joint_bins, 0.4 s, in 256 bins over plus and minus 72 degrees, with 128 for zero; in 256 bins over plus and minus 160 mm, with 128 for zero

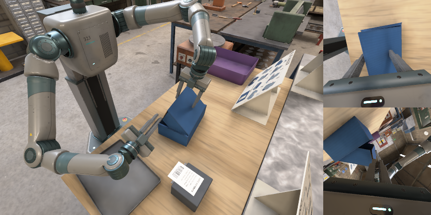R joints 32 40 -29 92 134 -68 -37, 583 -132 158, -3 100 1, -77 -3 64, 12. L joints 106 15 -114 80 120 -80 -32, 628 55 146, -20 -1 -98, 98 4 -20, 84. Torso joints 717. Base. Camera 866 -518 694, -40 59 -70, 83 55 -1

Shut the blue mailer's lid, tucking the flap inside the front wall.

128 128 128 128 128 128 128 24 129 129 127 135 123 133 134 163 128 128 128 128
